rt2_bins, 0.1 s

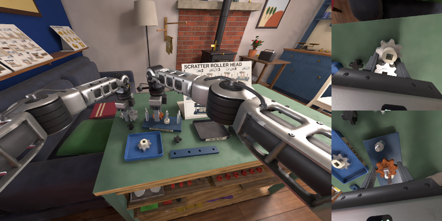R 569 29 63, 0 0 -100, 99 -15 0, 57. L 614 197 19, 0 0 -100, 99 -15 0, 44. Base. Head -1 36. Camera 128 -1 415, 80 -1 -59, -2 -100 0

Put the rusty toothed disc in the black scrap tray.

0 128 128 139 128 128 128 159 128 128 128 128 128 128 182 128 128 128 128 128
